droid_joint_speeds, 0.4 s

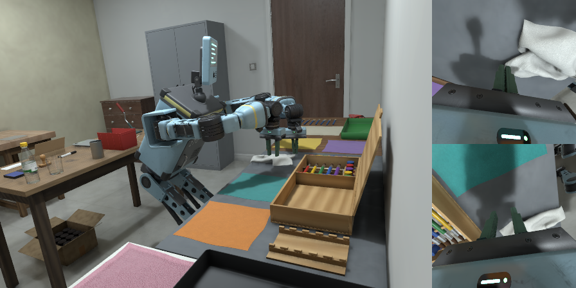R joints 130 24 -86 83 -86 97 -16, 578 -110 87, -1 -1 -100, -97 23 1, 30. L joints 133 12 -102 62 -79 85 -27, 637 79 43, 0 1 -100, -97 -24 0, 2. Torso joints 275. Base. Camera 965 -1391 495, -46 85 -25, 89 45 -9

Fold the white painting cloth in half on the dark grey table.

[-0.04, -0.21, -0.02, -0.29, -0.05, -0.04, -0.09, 0.72, 0.02, 0.20, 0.00, 0.14, -0.02, 0.01, -0.06, 1.00, 0.000, 0.000, 0.000, 0.000]
